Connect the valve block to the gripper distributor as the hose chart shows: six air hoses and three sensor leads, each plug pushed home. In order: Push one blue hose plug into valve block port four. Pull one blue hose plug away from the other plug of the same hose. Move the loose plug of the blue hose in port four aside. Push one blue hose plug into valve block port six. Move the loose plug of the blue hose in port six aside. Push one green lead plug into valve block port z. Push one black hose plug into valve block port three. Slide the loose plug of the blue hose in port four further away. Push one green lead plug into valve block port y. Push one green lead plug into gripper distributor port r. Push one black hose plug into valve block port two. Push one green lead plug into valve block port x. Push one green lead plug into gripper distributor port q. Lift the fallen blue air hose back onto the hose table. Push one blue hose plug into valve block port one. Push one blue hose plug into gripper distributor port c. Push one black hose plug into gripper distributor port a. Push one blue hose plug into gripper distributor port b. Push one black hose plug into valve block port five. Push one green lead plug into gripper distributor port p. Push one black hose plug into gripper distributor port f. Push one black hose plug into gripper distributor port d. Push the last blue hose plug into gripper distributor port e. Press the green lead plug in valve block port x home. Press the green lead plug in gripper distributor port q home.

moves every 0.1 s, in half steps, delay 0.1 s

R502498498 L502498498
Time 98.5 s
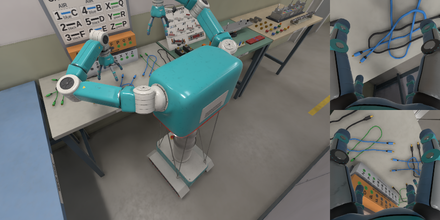C551 R491608488500600501423501436126t500427623i572500623m500572623r428500623e551587513 L419651442499600500577500564126t500573623i573500623m500427623r427500623e402619376

R502492498 L502492498
R502476498e502480498 L502476498e502480500
R502460496e504460496 L502458498e502460498
R502448496e502454494 L502448498e504452500
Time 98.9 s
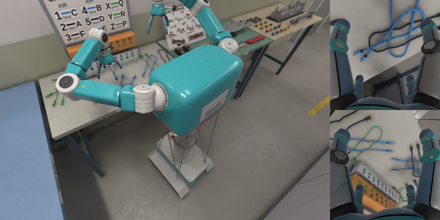C551 R491603488500600501423501436126t500427623i572500623m500572623r428500623e552582512 L419646442499600500577500564126t500573623i573500623m500427623r427500623e402615376

R502448498e500458494 L502450498e502456500
R500456500e502462496 L500456500e502460500
R502464500e502466500 L500464500e502464500
R502468500e502466502 L502468500e502466498
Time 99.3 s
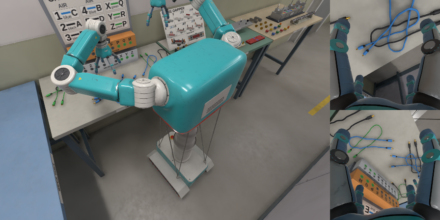C551 R491594488501600501423501436126t500427623i572500623m500572623r428500623e552575511 L419638442500600500577500564126t500573623i573500623m500427623r427500623e402607376

R502476498e502472504 L502476498e502470496
R500490498
hold
L500498500
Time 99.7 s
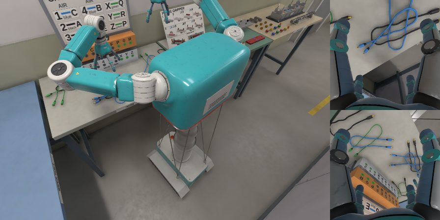C551 R491591488501600501423501436126t500427623i572500623m500572623r428500623e552570512 L419635442500600500577500564126t500573623i573500623m500427623r427500623e403602376

hold
hold
B498500503
B492500514
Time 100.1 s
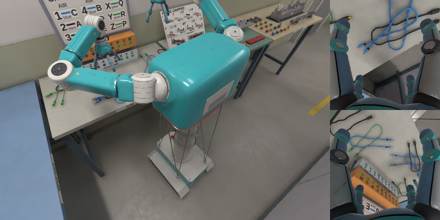C551 R491591488501600501423501436126t500427623i572500623m500572623r428500623e552570512 L419634442500600500577500564126t500573623i573500623m500427623r427500623e403602375

B486500528
L503494492 B484500532
B489502524
hold
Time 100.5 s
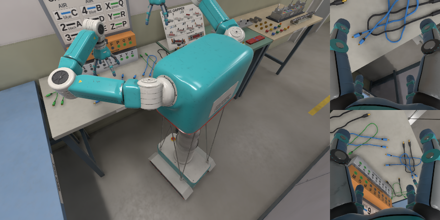C551 R490591480500600501428501431126t500427623i572500623m500572623r428500623e549570509 L421634430499600500572500569126t500573623i573500623m500427623r427500623e408602365

L496502506
hold
hold
hold
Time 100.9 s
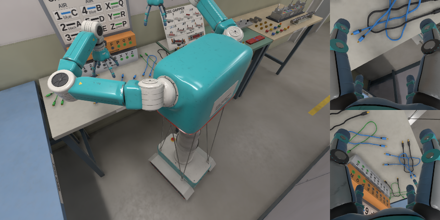C551 R488591480501600501429501430126t500427623i572500623m500572623r428500623e547570509 L420634429500600500571500570126t500573623i573500623m500427623r427500623e410602361

hold
hold
hold
hold
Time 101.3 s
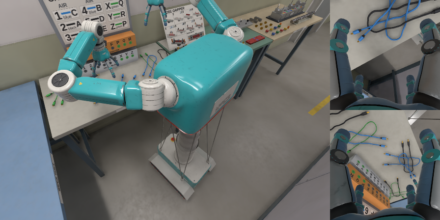C551 R488591480500600501429501430126t500427623i572500623m500572623r428500623e547570508 L420634429500600500571500570126t500573623i573500623m500427623r427500623e410602361

hold
Lt500498500i497500500m500503500r503500500 B500500500
Lt500489503i483500505m500517505r517500505
Lt500488504i483500505m500517505r517500505
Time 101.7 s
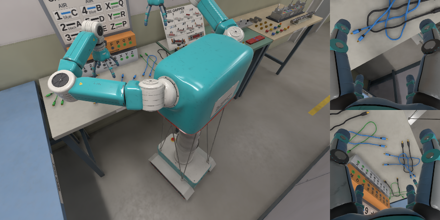C551 R489591480500600501429501430126t500427623i572500623m500572623r428500623e547570508 L421634428499600500571500570124t500569624i568500624m500432624r432500624e410602361

Lt500489503i483500504m500517504r517500504
Lt500492501i482500502m500518502r518500502
Li482500501m500518501r518500501
Lt500495500i482500500m500518500r518500500
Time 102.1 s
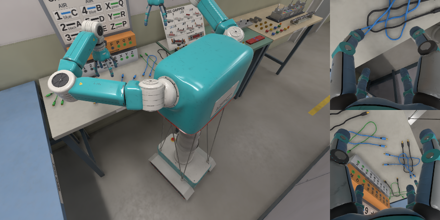C551 R488591480500600501429501430126t500427623i572500623m500572623r428500623e547570508 L421634429499600500571500570093t500557627i549500628m500451628r451500628e410602361

Lt500494499i483500499m500517499r517500499
Lt500492499i483500498m500517498r517500498
Lt500490498i483500497m500517497r517500497
Lt500489497i487500496m500517495r513500496
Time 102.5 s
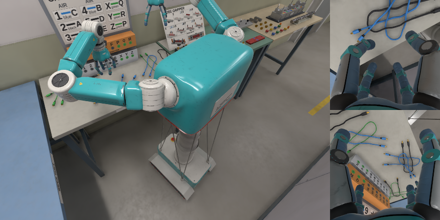C551 R488591480500600501429501430126t500427623i572500623m500572623r428500623e547570508 L421634429499600500571500570060t500548626i526500627m500474627r474500627e410602361

Li491500496m500516494r509500496
Lm500516493
Lm500515492
L502496498m500514492
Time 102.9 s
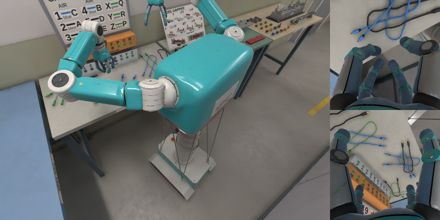C551 R488591480500600501429501430126t500427623i572500623m500572623r428500623e547570508 L421634429499600500571500570033t500540623i517500623m500493619r483500623e410602361

L502494498m500513491
Lm500513490
L502496498m500512489
Lm500511488
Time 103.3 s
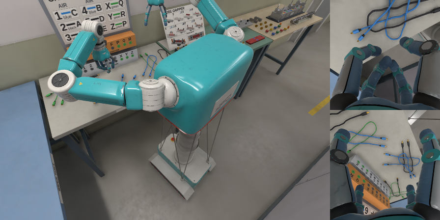C551 R488591480500600501429501430126t500427623i572500623m500572623r428500623e547570508 L421634428499600500571500570019t500539623i517500623m500507610r483500623e410601361

Lm500509489
Rt500502499i497500500m500497500r503500500 Lm500506491
Rt500511503i483500505m500483505r517500505 Lm500503493
Rt500512504i483500505m500483505r517500505 Lm500502494
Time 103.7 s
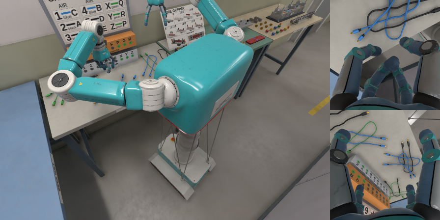C551 R488591480500600501429501430123t500431624i568500624m500568624r432500624e547570508 L421634428499600500571500570008t500539623i517500623m500518596r483500623e410601361

Rt500513503i482500504m500482504r518500504 Lm500501494
Ri482500502m500482502r518500502 Lm500501495
Rt500506500i482500501m500482501r518500501 Lm500500495
Rt500506500i482500500m500482500r518500500 Lm500500495
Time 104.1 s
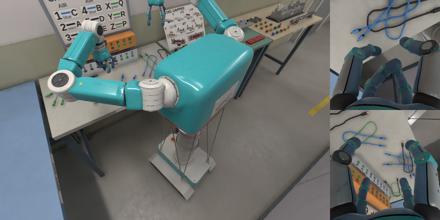C551 R488591480500600501429501430091t500444627i548500629m500548629r452500629e547570508 L421634428499600500571500570007t500539623i517500623m500519590r483500623e410601361

Rt500507499i483500499m500483499r517500499 Lm500500495
Rt500509498i483500497m500483497r517500497 Lm500499495
Rt500510498i484500497m500483497r516500497 Lm500499495
Rt500509497i488500496m500483495r512500496 Lm500499495
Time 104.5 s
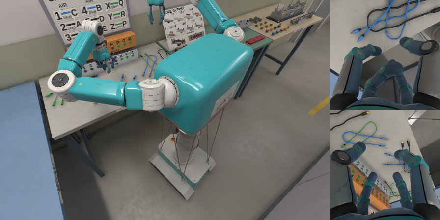C551 R488591480500600501429501430057t500455625i525500627m500525627r475500627e547570508 L421634428499600500571500570008t500539623i517500623m500518583r483500623e410601361

Ri491500496m500484494r509500496 Lm500499496
Rm500484493
Ri498500499m500485492r502500499
Rm500486491
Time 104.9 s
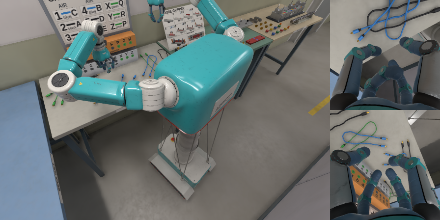C551 R488591480500600501429501430034t500461623i517500623m500508620r483500623e547570508 L421634428499600500571500570009t500539623i517500623m500517579r483500623e410601361

R504496498m500487490
Rm500487489
R502496498m500488489
Rm500489488
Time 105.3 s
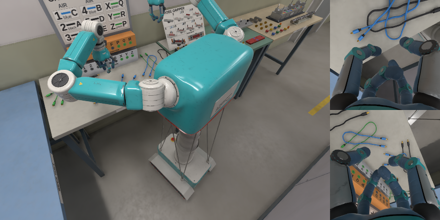C551 R489591480500600501429501430016t500461623i517500623m500490607r483500623e547569508 L421634428499600500571500570009t500539623i517500623m500517579r483500623e410601361

Rm500492489
R502496498m500495491 Lt500491500
Rm500497493 Lt500489503
Rm500498494 Lt500484501
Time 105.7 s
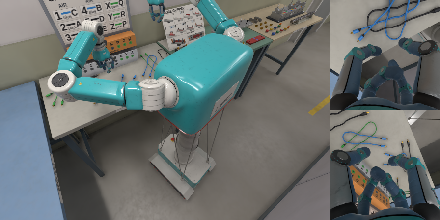C551 R489591480500600501429501430009t500461623i517500623m500483596r483500623e547569508 L421634428499600500571500570004t500535623i517500623m500517579r483500623e410601361

Rm500499494 Lt500476492
Rm500500495 Lt500471484
Rm500500495 Lt500474484
Rm500500495 Lt500480486
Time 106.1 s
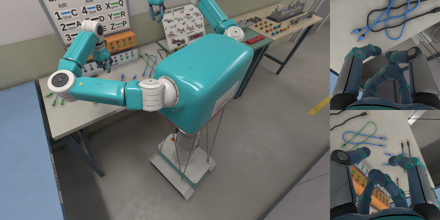C551 R489591480500600501429501430007t500461623i517500623m500482589r483500623e547569508 L421634428499600500571500570000t500505614i517500623m500517579r483500623e410601361

Rm500500495 Lt500484487
Rm500501495 Lt500486487
Rm500501495 Lt500486486
Rm500501495 Lt500486485
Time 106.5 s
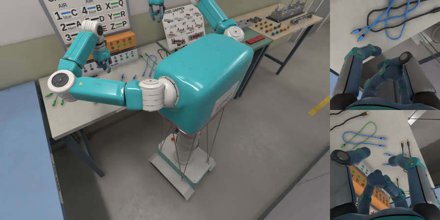C551 R489591480500600501429501430008t500461623i517500623m500482583r483500623e547569508 L421634428499600500571500570000t500492606i517500623m500516579r483500623e410601361

Lt500486481
Lt500488481
Rt500509501
Rt500510504 Lt500491486
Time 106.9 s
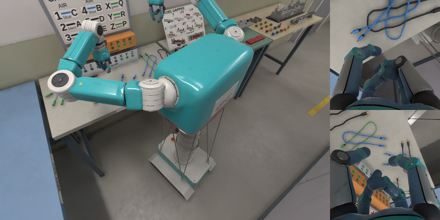C551 R489591480500600501429501430008t500461623i517500623m500483579r483500623e547569508 L421634428499600500571500570000t500486600i517500623m500514579r483500623e410601361

Rt500515501 Lt500491486m500503500
Rt500525492
Rt500530484 Lt500491486
Rt500526483
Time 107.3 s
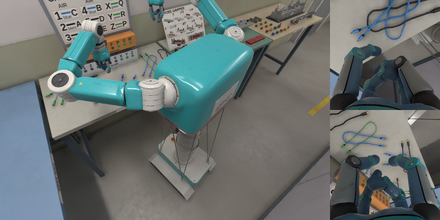C551 R489591480500600501429501430000t500485621i517500623m500483579r483500623e547569508 L421634428499600500571500570000t500486600i517500623m500514579r483500623e410601361

Rt500520485 Lt500491486
Rt500516487
Rt500514488
Rt500514487 Lt500491485
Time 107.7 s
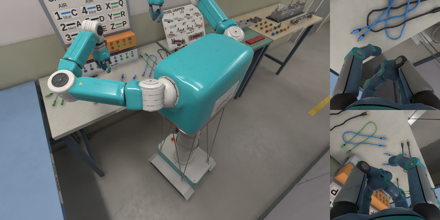C551 R489591480500600501429501430000t500507606i517500623m500484579r483500623e547569508 L421634428499600500571500570000t500486600i517500623m500515579r483500623e410601361

Rt500514485
Rt500514481
Rt500512481
hold
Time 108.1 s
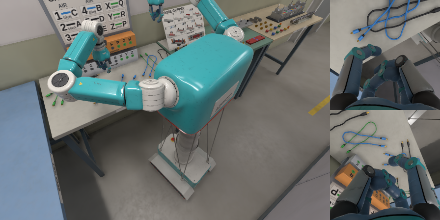C551 R489591480500600501429501430000t500514601i517500623m500485580r483500623e547569508 L421634428499600500571500570000t500486601i517500623m500515578r483500623e410601361

R500498500500500502500t500509486
R494500502500502504500
R488504505501504510500
R481506510503504514500
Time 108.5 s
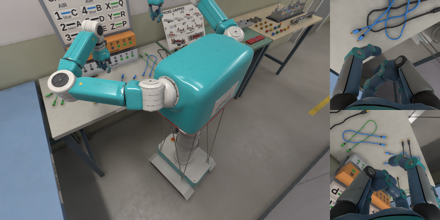C551 R487591480497600501428498431000t500514600i517500623m500486579r483500623e548570509 L421634428499600500571500570000t500486599i517500623m500515578r483500623e410601361

R473506516504504520500
R466506521506506526500
R460506525506506530500t500509486
R454504530507506536500
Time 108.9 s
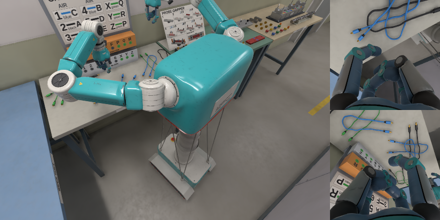C551 R479593485479598505426488433000t500514600i517500623m500486579r483500623e549573511 L421634428499600500571500570000t500486600i517500623m500515578r483500623e410601361

R451500536509506539500t500509485
R447494540511506543500
R445486542516504549500
R445478544518500553500
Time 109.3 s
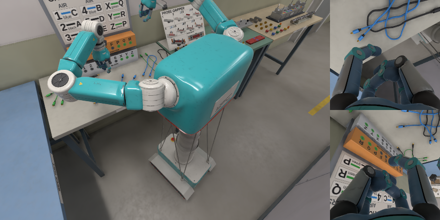C551 R466592494449585514431469434000t500514600i517500623m500485578r483500623e553577515 L421634428499600500571500570000t500486599i517500623m500515578r483500623e410601361

R447468544520496555500
R453458542524494556500
R461446537529492560500
R472438528533486560500e534530519
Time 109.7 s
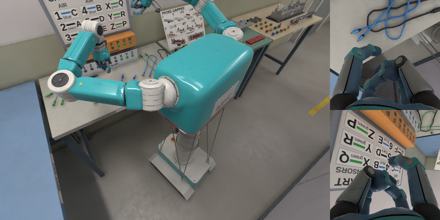C551 R455585502421558522448457427000t500514599i517500623m500485578r483500623e557582518 L421634428499600500571500570000t500486600i517500623m500515578r483500623e410601361

R483434515539482559500e538530519
R496430500543478559500e537530517
R511428485545474557500e541532517
R526428476548472554500e545526515
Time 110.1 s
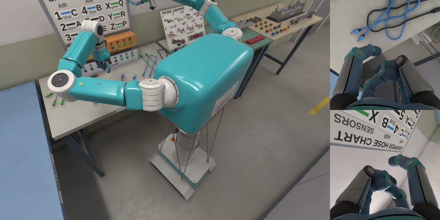C551 R452569505402511518479464409000t500514600i517500623m500485578r483500623e565589522 L421634428499600500571500570000t500486600i517500623m500515578r483500623e410601361

R540428473548472548500e551512512
R552432470547472542500e559498509
R559446463549470534500e559490505
R563472455552466524500e558494503
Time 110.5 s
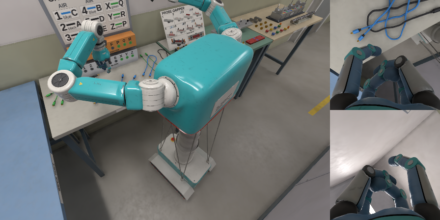C551 R463553497404472490510501400000t500514599i517500623m500485578r483500623e580590525 L421634428499600500571500570000t500486599i517500623m500515578r483500623e410602361

R564496451555466514500e560494501
R564524451556468502500e560488497
R563548457558470492500e558490496
R562570469559472481500e558490494
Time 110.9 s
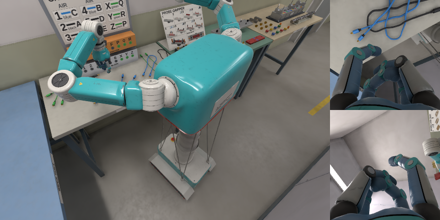C551 R475556488411477460530537412000t500514599i517500623m500485578r483500623e590588525 L421634428500600500571500570000t500486600i517500623m500515578r483500623e410602361

R563588483558476473500e555486490
R566600497558480467500e553488488
R569606513555486460500e551488486
R571606531551492456500e549486484
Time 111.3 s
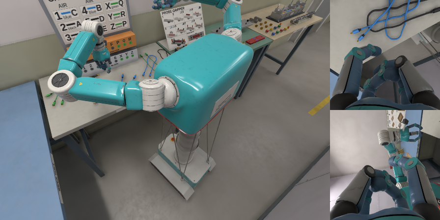C551 R491581486420523445556562445000t500514600i517500623m500485578r483500623e605585522 L421634428499600500571500570000t500486599i517500623m500515578r483500623e410601361

R576604544548498452500e545484482
R580596554544502450500e543488483
R583586562542506453500e539492483
R585574566538510453500e535492483
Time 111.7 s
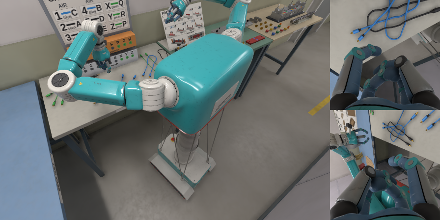C551 R508604499435566462576554464000t500514599i517500623m500485578r483500623e615583519 L421634428499600500571500570000t500486599i517500623m500515578r483500623e410601361

R585560568535514455500
R585548564531514457500
R583538560529516460500
R576528554525516464500
